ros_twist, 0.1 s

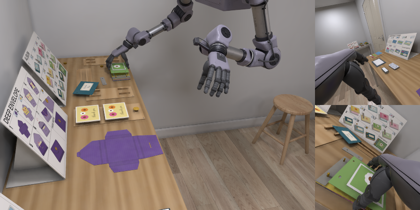R 347 -467 40, 6 6 -100, 98 -17 4, 96, tips 18 -14 122, 26 104 123, 5 103 124, -16 102 121, -42 110 98. L 329 401 300, 45 18 -87, -30 -89 -34, 96, tips 15 12 123, 26 -105 124, 5 -106 125, -16 -106 122, -40 -102 103. Base. Camera 875 1129 752, -39 -77 -50, -90 44 3

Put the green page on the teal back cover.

right_twist: {linear: {x: 0.010, y: 0.069, z: -0.006}, angular: {x: 0.04, y: 0.06, z: 0.07}}
right_gripper: {position: 0.086}
right_thumb: {thumb_x: 0.000, thumb_y: 0.000, thumb_z: 0.000}
right_index: {index_x: 0.000, index_y: 0.000, index_z: 0.000}
right_middle: {middle_x: 0.000, middle_y: 0.000, middle_z: 0.000}
right_ring: {ring_x: 0.000, ring_y: 0.000, ring_z: 0.000}
right_little: {little_x: 0.000, little_y: 0.000, little_z: 0.000}
left_twist: {linear: {x: 0.000, y: 0.000, z: 0.000}, angular: {x: 0.00, y: 0.00, z: 0.00}}
left_gripper: {position: 0.096}
left_thumb: {thumb_x: 0.000, thumb_y: 0.000, thumb_z: 0.000}
left_index: {index_x: 0.000, index_y: 0.000, index_z: 0.000}
left_middle: {middle_x: 0.000, middle_y: 0.000, middle_z: 0.000}
left_ring: {ring_x: 0.000, ring_y: 0.000, ring_z: 0.000}
left_little: {little_x: 0.000, little_y: 0.000, little_z: 0.000}
cmd_vel: {linear: {x: 0.000, y: 0.000}, angular: {z: 0.00}}
